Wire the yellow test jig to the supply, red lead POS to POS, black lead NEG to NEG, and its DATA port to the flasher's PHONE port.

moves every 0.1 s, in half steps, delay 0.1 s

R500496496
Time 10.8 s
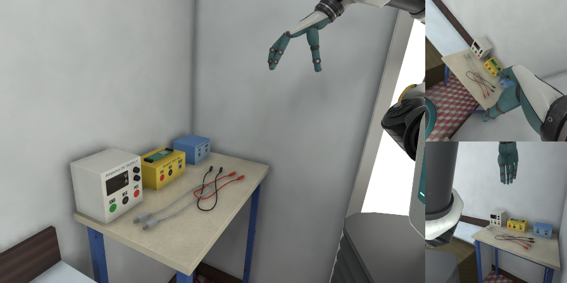C519 R557505427500600500401500515096t515488623i521606624m504606625r487607622l472604602e660476425

hold
Ri501500500r500489501l500498501
Ri502500500m501500500r500458494l502476507
Rm502500500r502436467l506446496
Rm502500500r503448447l507438468
Ri501500500r502476454l504461454
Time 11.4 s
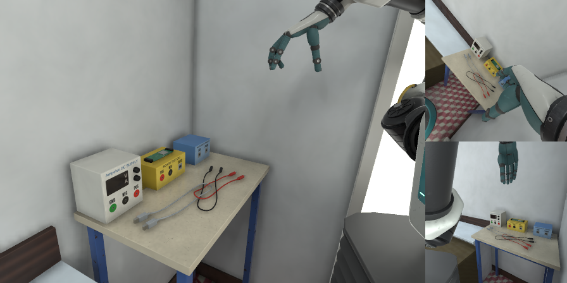C519 R557505427500600500401500515096t515488623i523605624m505606625r488551604l476565606e660476425

Rr501496475l502487462
Rr500500493l500501484
Rt500501500i500499500m500499500r500500496l501500495
R490500499t500512501i500485501m500488500l501500497
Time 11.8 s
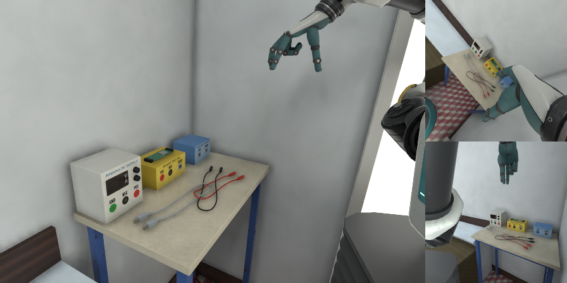C519 R557505427500600500401500515096t515488623i524605624m506606625r490540567l478539562e660476425

R474506504502502498500i500485501r500500499
R455514509502504496500t500514501i500487500m500488500l500500499
R439522515502506494500t500512500i500489500m500488500
R429530515499506492500t500513500i500488500m500488500
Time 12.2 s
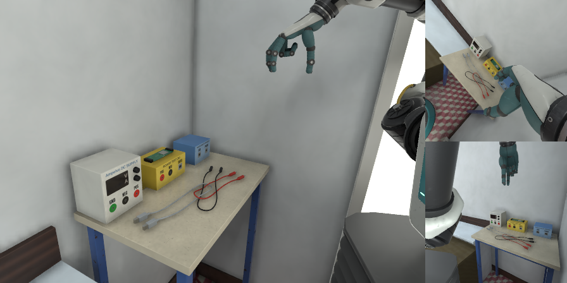C519 R552507429502600500401502517075t515502624i524589625m506593625r490540566l479539560e653470424

R429536515499504492500t500513500i500488500m500488500
R433542513498502494500t500512500i500488500m500488500
R437546511498502496500t500510500i500490500m500488500
R439548511498502496500t500509500i500495500m500490500
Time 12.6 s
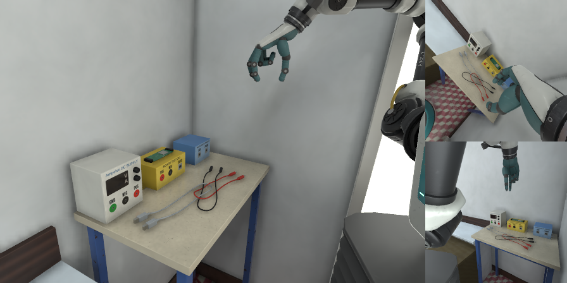C519 R539515432507600499402507519044t515517624i524574625m506578625r490540566l479539560e638464426

R443550510498500494500t500502500i500497500m500495500
R446556508496500494500t500503500m500497500
R448560508494500496500t500502499i500497499m500498499
R453562510494500496500t501512498i499493499m500493498r500501498l500501498
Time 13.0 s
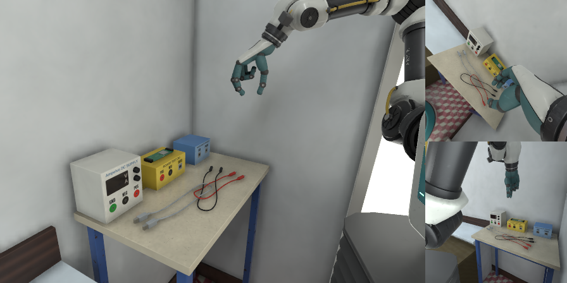C519 R528526435511599496403512519033t515522624i524570625m506570625r490540566l479539560e624462428

R459562509494500496500t500505499i500497499m500497499r500500499l500500499
R464554507496500496500t501511498i500495499m500495499r500501498l501500498
R474544502498500496500t499495501i501504501m500504501r500500501l501500501
R484526499
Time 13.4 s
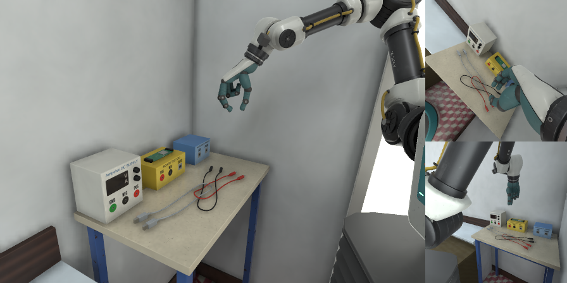C519 R520538437514599492403515519018t516532623i523564624m506565624r490540564l479539558e613463431

R494510498500500500500
hold
hold
hold
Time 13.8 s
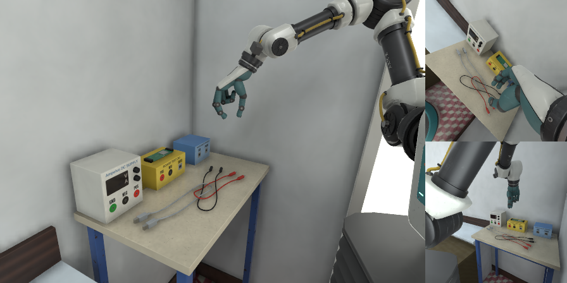C519 R518541437514599492403516518029t515525624i524569625m506570625r490540566l479539559e612464432

hold
R502494496
R502492494
hold
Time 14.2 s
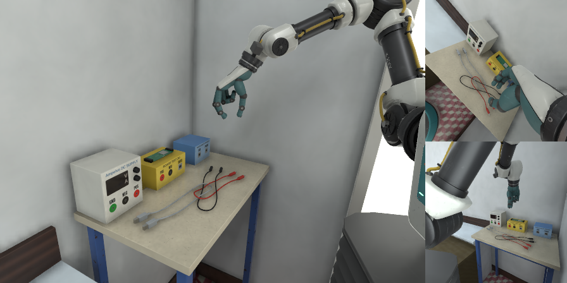C519 R518541437515599492403516519030t515525624i524569625m506570625r490540566l479539559e612463432

hold
hold
R502496498
B500499507
B501497521
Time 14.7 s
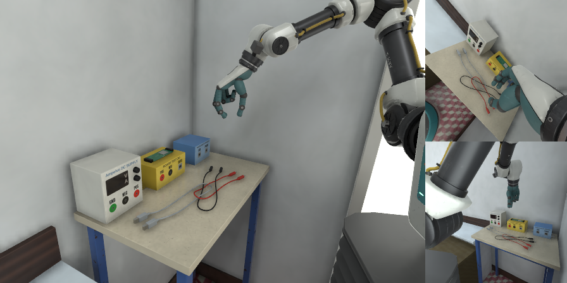C519 R518541437514599492403516518030t515525624i524569625m506570625r490540566l479539559e611463431

B502496538
B503494552
B503493563
B503492569
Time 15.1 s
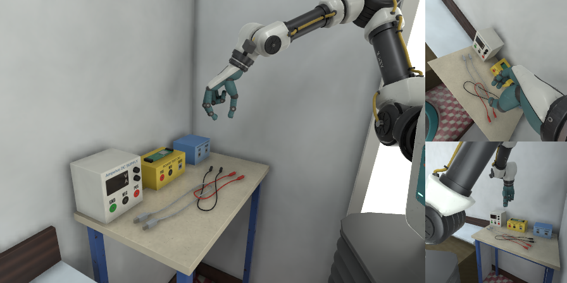C519 R506540426515599494401516507030t515525624i524569625m506570625r490540566l479539559e597463432

B503492570
B503492566
B503493556
B502495542
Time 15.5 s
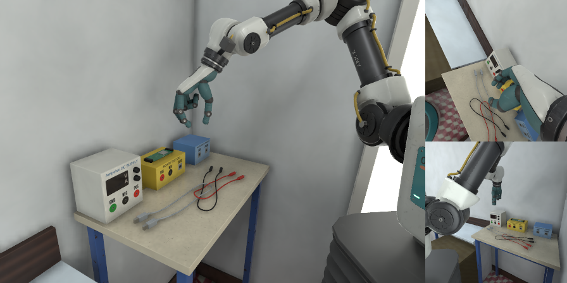C519 R490541405516599497402516487030t515525624i524569625m506570625r490540566l479539559e579463429

B501497527
hold
hold
hold
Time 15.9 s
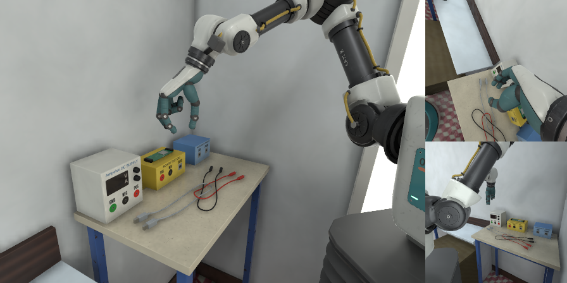C519 R485540397517599498403516481030t515525624i524569625m506570625r490540566l479539559e575463428

hold
hold
hold
hold
